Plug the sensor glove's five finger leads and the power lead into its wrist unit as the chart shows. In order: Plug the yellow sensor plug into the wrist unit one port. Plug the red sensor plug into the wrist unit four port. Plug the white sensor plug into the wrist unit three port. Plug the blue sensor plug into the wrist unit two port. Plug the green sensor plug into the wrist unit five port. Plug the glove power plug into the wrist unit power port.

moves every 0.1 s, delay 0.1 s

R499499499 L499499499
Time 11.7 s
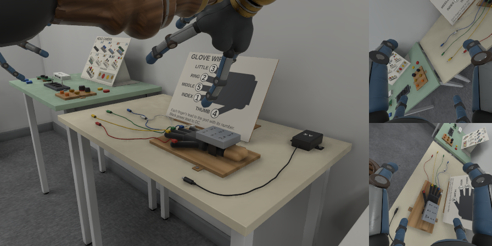C519 R509517417451563560583512555195t500390679i609500679m500609679r391500679e464488309 L366518509560553559567506426195t500610679i610500679m500390679r390500679e325493364

Li503500499r497500499
Li513500495r487500495
Li523500489r477500489
Li529500483r471500483
Li523500484r477500484
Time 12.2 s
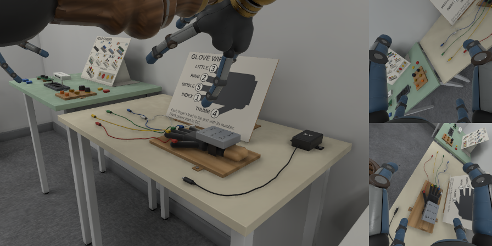C519 R509517417451563560583512555195t500390679i609500679m500609679r391500679e464488309 L366518509560553559567506426195t500610679i632500669m500390679r368500669e325493364

Li513500490r487500490
Li506500495r494500495
Li504500496r496500496
Lm500501500
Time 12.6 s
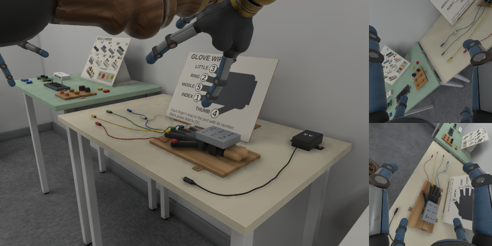C519 R509517417451563560583512555195t500390679i609500679m500609679r391500679e464488309 L366518509560553559567506426195t500610679i644500659m500390679r356500659e325493364

R496499502t500506500i494500500m500494500r506500500 Lt500494500i502500498m500506500r498500498
R492498505t500512500i489500500m500489500r511500500 L499498500t500488500m500512500
R483497511498499501500t500511500i489500500m500489500r511500500 Lt500488500m500512500
R473497517496498502500t500508500i489500500m500489500r511500500 Lt500491500m500511500
